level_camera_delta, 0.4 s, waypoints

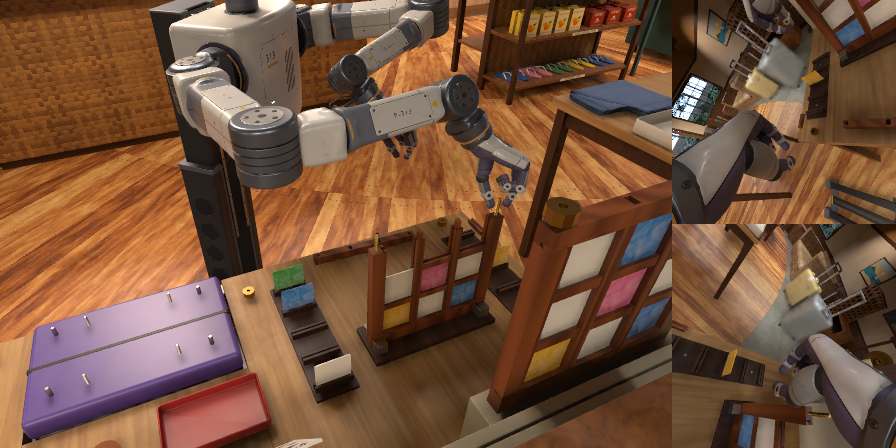R 290 495 719, 4 98 -21, 100 -2 6, 5, tips 15 32 124, 16 62 125, 6 43 74, -10 40 66, -21 39 59. L 141 538 987, 22 96 17, -85 11 51, 3, tips 15 -34 124, 16 -60 125, 7 -44 74, -10 -40 66, -21 -39 59. Base. Camera 719, -2 60 80, 100 3 0

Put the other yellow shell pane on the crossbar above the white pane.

R517544517509552499501t500499501i499500500m500500500r500500500l500500500 L500500500500500500501t500500500i499499500m500500500r500500500l500500499 B500500500
